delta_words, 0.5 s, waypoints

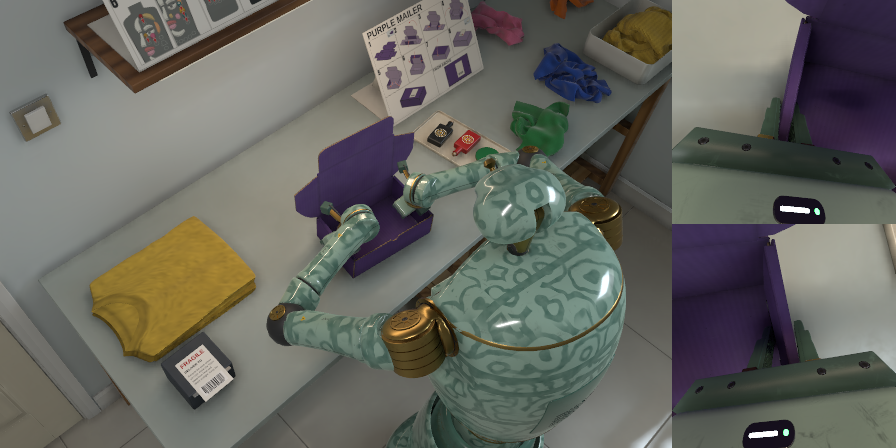R 206 1398 1113, -2 88 48, 79 -28 55, 29. L -4 1394 964, -30 91 30, 82 8 57, 13. Base. Camera 1422, 0 80 60, 100 0 0

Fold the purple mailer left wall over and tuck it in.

R right 1 down 1 away 1 tipaway 1 tipright 1 close 2 L left 6 down 8 near 4 tipnear 8 ccw 1 tipleft 12 open 1
